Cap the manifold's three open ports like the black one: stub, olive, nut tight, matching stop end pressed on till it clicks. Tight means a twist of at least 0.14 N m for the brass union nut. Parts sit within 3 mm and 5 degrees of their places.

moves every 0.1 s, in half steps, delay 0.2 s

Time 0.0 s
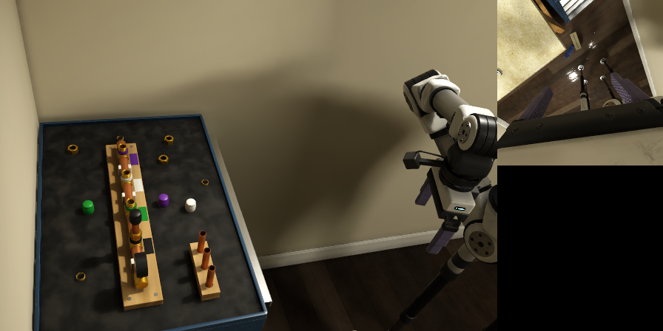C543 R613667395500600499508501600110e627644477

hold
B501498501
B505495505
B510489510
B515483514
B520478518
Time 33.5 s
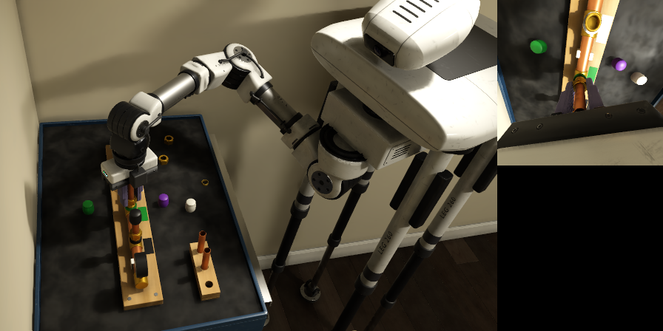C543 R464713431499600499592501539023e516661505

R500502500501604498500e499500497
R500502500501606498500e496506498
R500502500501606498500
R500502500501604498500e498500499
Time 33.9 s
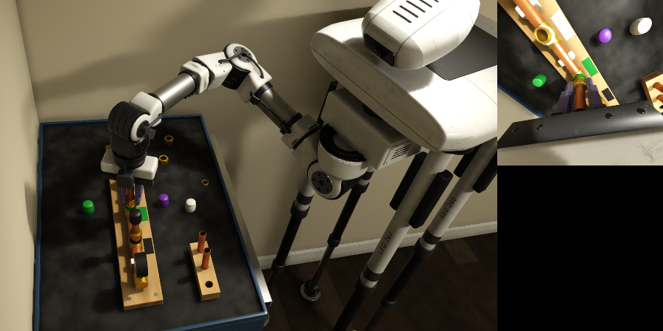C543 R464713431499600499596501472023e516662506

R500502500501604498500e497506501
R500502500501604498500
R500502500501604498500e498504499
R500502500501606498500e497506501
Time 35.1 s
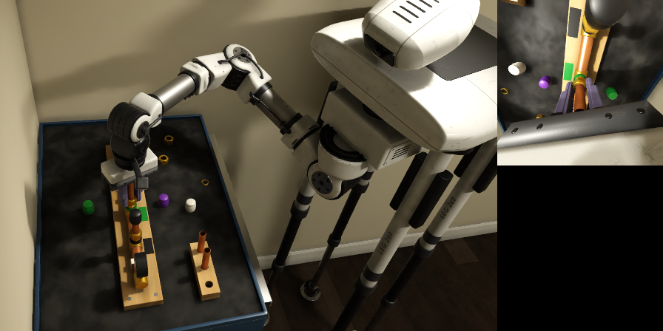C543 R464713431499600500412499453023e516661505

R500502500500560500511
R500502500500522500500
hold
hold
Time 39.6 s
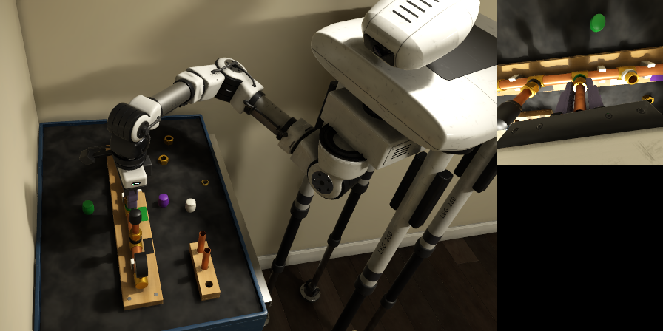C543 R464713431499600499479501598023e513669506

R500500500500608500500
R500500500500606500500
R500500500500606500500
R500500500500608500500e503490499
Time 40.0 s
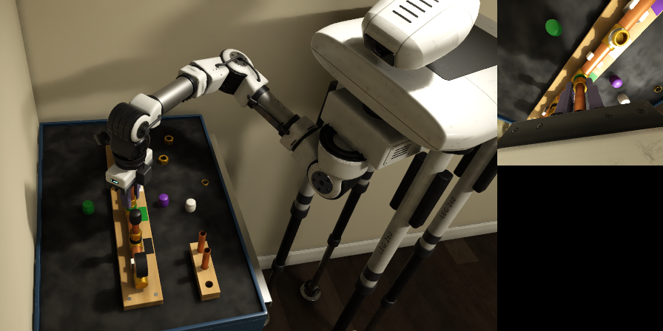C543 R464713431499600499556501583023e515663506

R500500500501608498500
R500500500501608498500e498502499
R500500500500608500500e496508498
R500500500500608500500
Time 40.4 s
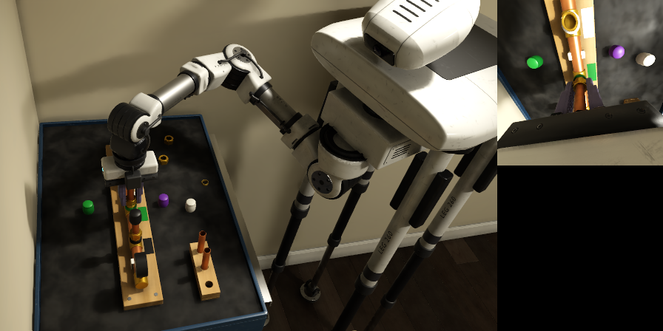C543 R464713431499600499599501517023e516661506

R500500500501608498500e500500500
R500500500501608498500e498502499
R500500500500606500500e498504499
R500500500500606500500e498504499
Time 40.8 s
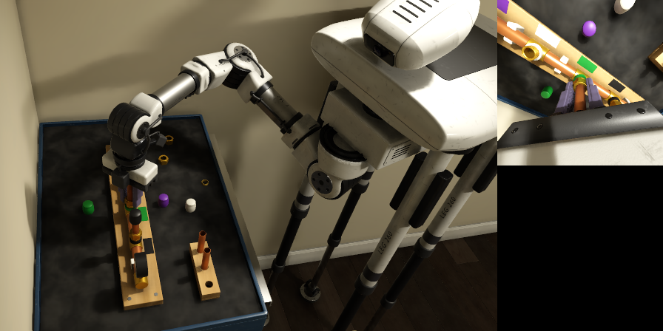C543 R464713431499600499580500440023e516661506

R500500500501608498500
R500500500500608500500e498502499
R500500500500608500500
R500500500501608498500e496504498
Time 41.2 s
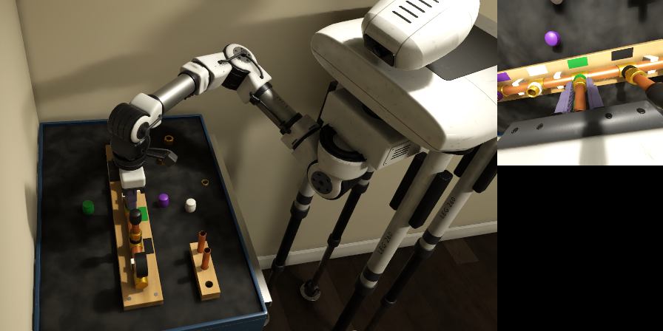C543 R464713431499600500512500401023e516661506

R500500500500608500500e496508500
R500500500500608500500
R500500500500608500500e500500500
R500500500500608500500e498504499
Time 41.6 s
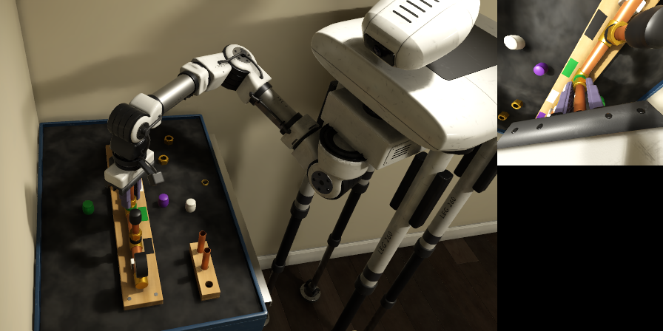C543 R464713431499600500428499430023e516661505

R500500500500606500500
R500500500500600500514
R500500500500562500511
R500500500500522500500
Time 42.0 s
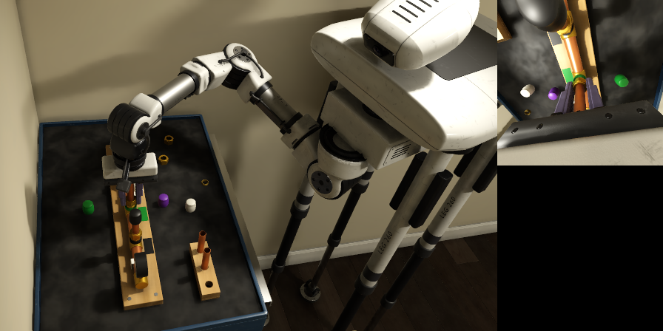C543 R464714431499600500400499501023e517658505

hold
hold
hold
R500500500500492500500
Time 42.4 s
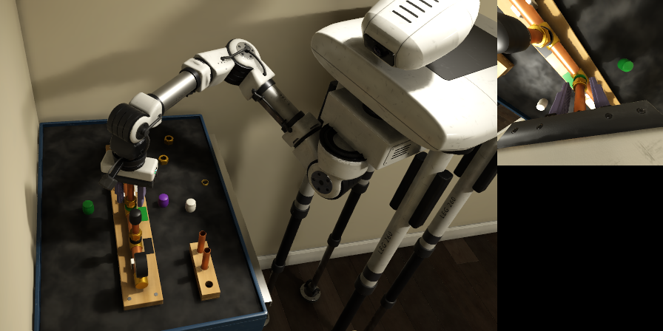C543 R464714431499600500401499511034e517657505

R500500500500456500500
R500500500500416500500
R500500500500396500500
R500500500500394500500
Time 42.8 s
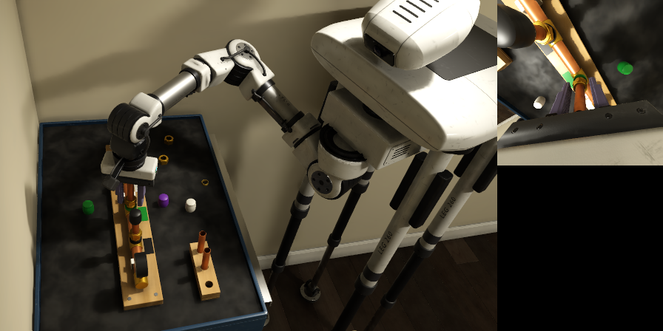C543 R464713431499600500401499489034e516660505

R500500500500394500500e489536506
R500500500500392500500
R500502500500392500500
R500500500500394500500
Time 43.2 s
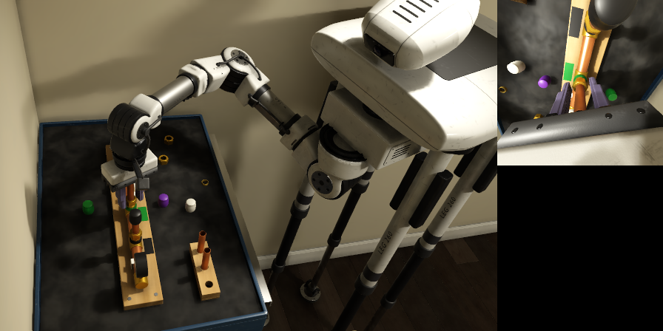C543 R464713431499600500448499415034e514667506

R500500500500394500500
R500500500500394500500e497510501
R500500500500394500500e502496501
R500500500500392500500
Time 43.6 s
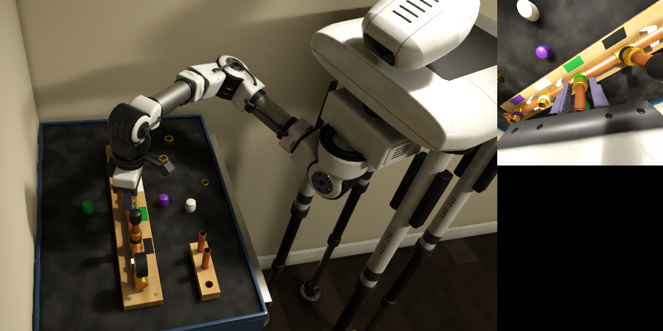C543 R464713431499600499515500401034e512671506

R500500500500392500500e497510501
R500500500498394499500e502494501
R500500500500394500500
R500500500500394500500
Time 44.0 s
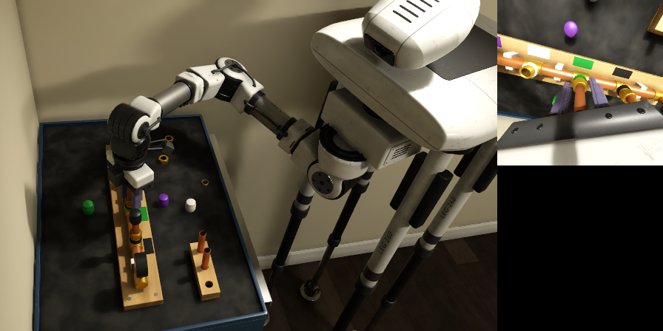C543 R464713431500600499587500451034e512671506

R500502500500392500500e502498501
R500500500500392500500e504488500
R500498500500394500500
R500500500498394499500e502494501
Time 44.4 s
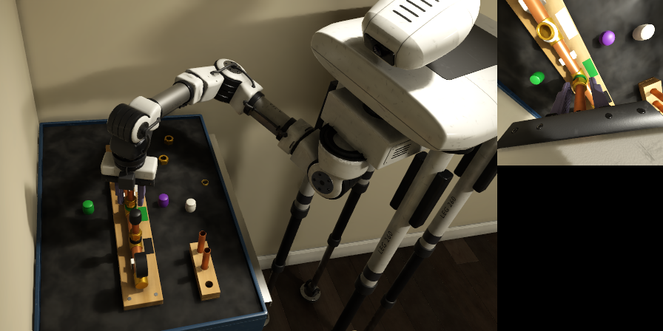C543 R464714431499600500596501529034e512671506

R498502499498394499500
R500500500500394500500
R500500500500392500500e502498501
R500500500500392500500e506482500
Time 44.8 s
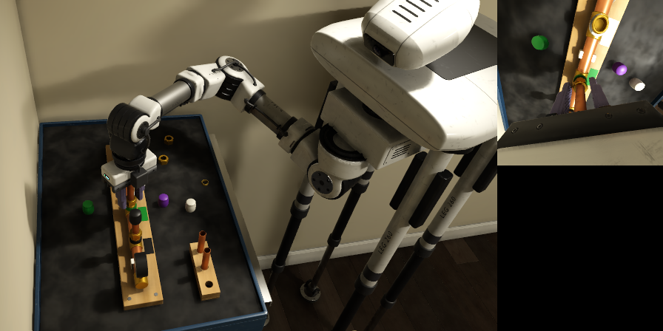C543 R464714431499600499546501589034e512673506

R500498500500394500500
R500500500500402500500
R500502500500438500500
R500500500500478500500
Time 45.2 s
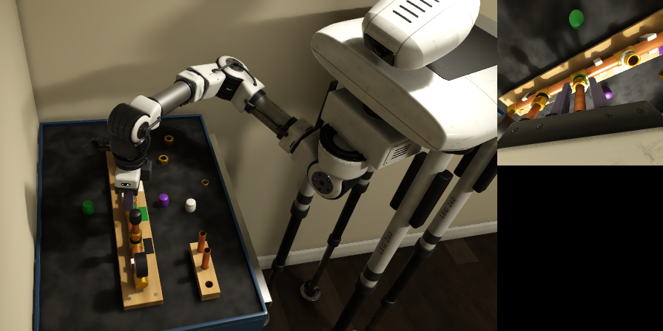C543 R464713431500600500477500597034e512673506

hold
R500500500500500500466
hold
hold
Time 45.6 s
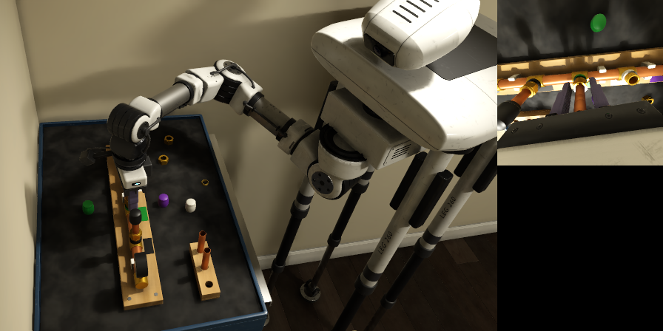C543 R464714431499600499460500592034e512674506

hold
hold
hold
hold
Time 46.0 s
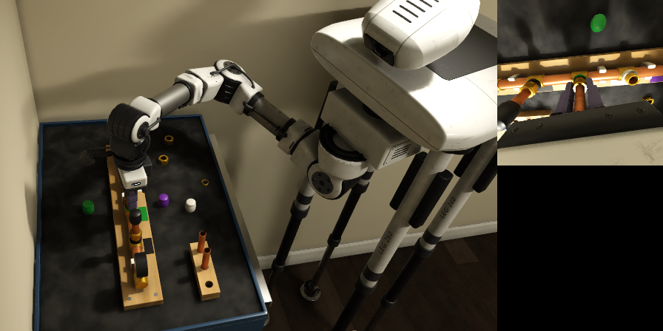C543 R464714431499600499460500592023e512674506

hold
R500500500500546500500
R500500500500590500500
R500500500500606500500
R500500500500606500500
R500500500500606500500
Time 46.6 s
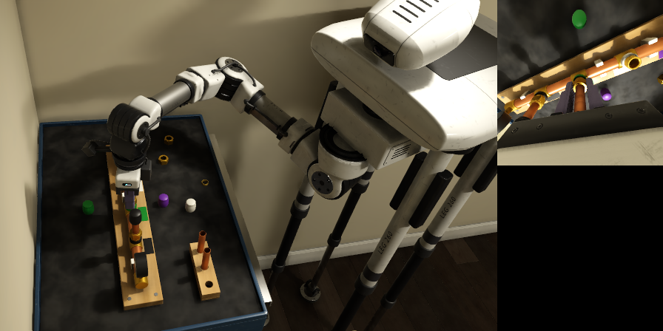C543 R464714431499600499522501598023e513670506

R500500500500606500500
R500500500500608500500
R500500500500608500500e511464494
R500500500501608498500e506480496
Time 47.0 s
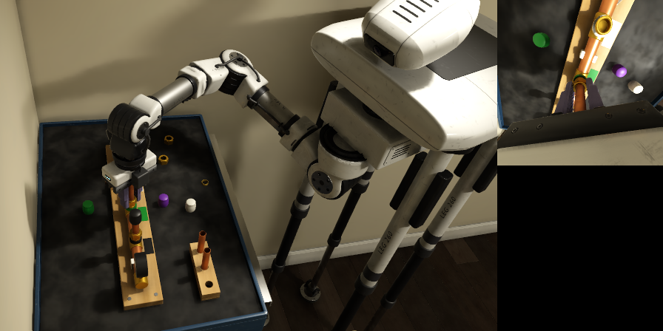C543 R464714431499600499580501560023e515665506

R500500500501606498500e499498497
R500500500500606500500
R500500500501608498500e498502499
R500500500501608498500e496504498
